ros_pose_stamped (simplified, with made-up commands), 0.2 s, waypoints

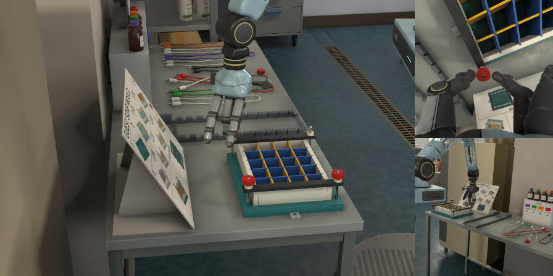R 655 264 990, 3 5 -100, 23 97 5, 35, tips 0 -31 176, 30 124 157, 0 28 178, -30 124 157. Base. Camera 571 1829 1736, 9 -89 -44, -100 -9 -2
pose: {position: {x: 0.6547, y: 0.2637, z: 0.9902}, orientation: {x: 0.118, y: 0.993, z: 0.025, w: 0.010}}
gripper: {position: 0.0354}
thumb: {thumb_x: 0.0000, thumb_y: -0.0306, thumb_z: 0.1761}
index: {index_x: 0.0303, index_y: 0.1243, index_z: 0.1575}
middle: {middle_x: 0.0000, middle_y: 0.0282, middle_z: 0.1777}
ring: {ring_x: -0.0303, ring_y: 0.1238, ring_z: 0.1570}
base: {forward: 0.0000, left: 0.0000, turn_left: 0.000}

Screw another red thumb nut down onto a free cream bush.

pose: {position: {x: 0.6552, y: 0.2631, z: 0.9896}, orientation: {x: -0.134, y: 0.991, z: 0.027, w: 0.004}}
gripper: {position: 0.0344}
thumb: {thumb_x: 0.0000, thumb_y: -0.0307, thumb_z: 0.1759}
index: {index_x: 0.0303, index_y: 0.1243, index_z: 0.1565}
middle: {middle_x: 0.0000, middle_y: 0.0280, middle_z: 0.1777}
ring: {ring_x: -0.0303, ring_y: 0.1240, ring_z: 0.1566}
base: {forward: 0.0001, left: 0.0000, turn_left: 0.000}
